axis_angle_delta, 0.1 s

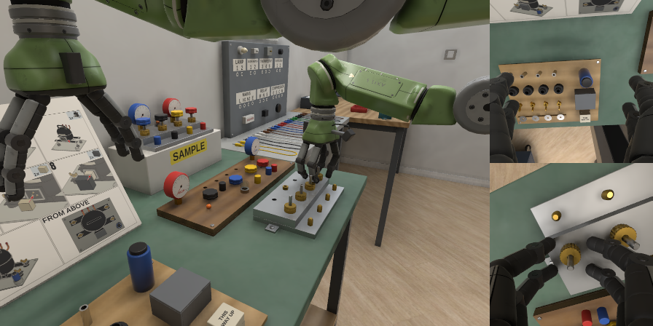R 410 -204 30, 0 0 -100, 26 96 0, 34, tips 19 -25 146, 18 25 146, -18 25 146, -18 -25 146. L 529 323 193, 0 0 -100, 0 -100 0, 126, tips 18 74 147, 18 -74 147, -18 -74 147, -18 74 147. Base. Camera 156 473 323, 55 -76 -35, -81 -59 0

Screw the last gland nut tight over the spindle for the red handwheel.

right position: 0.0 0.1 -0.1; rotation: 0.00 0.00 1.00 30.0; gripper: 3.5; thumb: 0.0 -0.1 0.0; index: 0.0 0.1 0.0; middle: 0.0 0.0 0.0; ring: 0.0 0.0 0.0
left rotation: 0.31 -0.95 -0.01 0.1
